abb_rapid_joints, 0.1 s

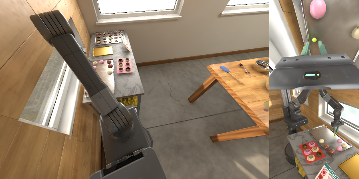R joints -19 55 69 0 55 32, 642 135 58, 0 0 -100, -22 -97 0, 30. Torso joints 462. Base. Camera -101 -25 692, 52 -21 -83, -37 -93 0
MoveAbsJ [-19.2,55.3,69.4,0.4,55.2,31.9], vmax, fine, tool0;
g_MoveTo 30.4;
Set_torso [462.3];
Set_base [0.0,0.0,0.0];

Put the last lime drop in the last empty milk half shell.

MoveAbsJ [-19.1,55.9,69.4,0.4,54.7,31.8], vmax, fine, tool0;
Set_base [0.0,-0.1,0.0];
